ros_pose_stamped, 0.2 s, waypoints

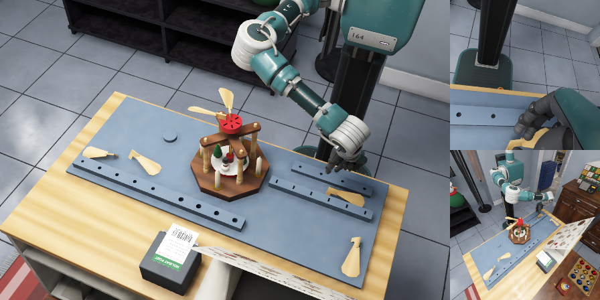R 453 34 926, 17 -25 -95, -86 43 -26, 15, tips 15 32 124, 24 62 126, 6 62 125, -10 40 66, -22 39 59. Base. Camera 1282 65 1948, -58 -25 -78, -40 92 1
pose: {position: {x: 0.4533, y: 0.0339, z: 0.9261}, orientation: {x: -0.512, y: 0.846, z: -0.152, w: 0.006}}
gripper: {position: 0.0147}
thumb: {thumb_x: 0.0152, thumb_y: 0.0320, thumb_z: 0.1239}
index: {index_x: 0.0240, index_y: 0.0617, index_z: 0.1259}
middle: {middle_x: 0.0065, middle_y: 0.0615, middle_z: 0.1251}
ring: {ring_x: -0.0097, ring_y: 0.0403, ring_z: 0.0658}
little: {little_x: -0.0215, little_y: 0.0394, little_z: 0.0591}
base: {forward: 0.0000, left: 0.0000, turn_left: 0.000}

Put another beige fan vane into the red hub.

pose: {position: {x: 0.4498, y: 0.0660, z: 0.9040}, orientation: {x: -0.626, y: 0.761, z: -0.171, w: 0.030}}
gripper: {position: 0.0154}
thumb: {thumb_x: 0.0152, thumb_y: 0.0318, thumb_z: 0.1240}
ring: {ring_x: -0.0098, ring_y: 0.0402, ring_z: 0.0656}
little: {little_x: -0.0209, little_y: 0.0395, little_z: 0.0593}
base: {forward: -0.0001, left: 0.0001, turn_left: 0.000}
